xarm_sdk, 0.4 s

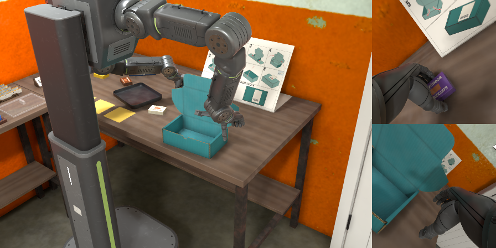R 265 -402 117, 17 3 -99, 97 17 17, 68, tips 12 -1 105, 17 80 105, 3 79 105, -11 80 102, -23 80 90. L 552 88 15, 0 0 -100, -97 -26 0, 58, tips 13 -4 105, 18 -74 105, 3 -75 105, -10 -75 102, -23 -76 91. Base. Camera -751 -1090 879, 64 57 -51, 65 -76 -3
right.set_servo_cartesian([264.8, -402.0, 117.2, 170.1, 0.2, 100.0])
right.set_gripper_position(718)
right.move_thumb(12.4, -1.2, 104.9)
right.move_index(17.4, 79.5, 105.3)
right.move_middle(3.3, 79.4, 105.2)
right.move_ring(-10.7, 79.7, 102.1)
right.move_little(-22.9, 80.2, 89.7)
left.set_servo_cartesian([552.1, 88.3, 14.5, 180.0, 0.1, -75.0])
left.set_gripper_position(613)
left.move_thumb(12.6, -3.7, 104.8)
left.move_index(17.5, -73.9, 105.3)
left.move_middle(3.3, -74.9, 105.0)
left.move_ring(-10.4, -75.4, 101.9)
left.move_little(-23.3, -75.9, 91.4)
base.move(0.0, 0.0, 0.0)

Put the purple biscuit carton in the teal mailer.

right.set_servo_cartesian([264.8, -402.2, 117.1, 170.1, 0.2, 100.0])
right.set_gripper_position(717)
right.move_thumb(12.5, -1.1, 104.9)
right.move_index(17.4, 79.7, 105.3)
right.move_middle(3.3, 79.6, 105.2)
right.move_ring(-10.7, 80.6, 102.0)
right.move_little(-23.0, 81.2, 89.6)
left.set_servo_cartesian([552.1, 88.3, 14.6, 180.0, 0.1, -75.0])
left.set_gripper_position(485)
left.move_thumb(12.6, -7.7, 104.8)
left.move_index(17.5, -65.9, 105.3)
left.move_middle(3.3, -66.6, 105.0)
left.move_ring(-10.4, -66.6, 101.9)
left.move_little(-23.1, -68.1, 91.9)
base.move(-0.1, -0.3, 0.0)
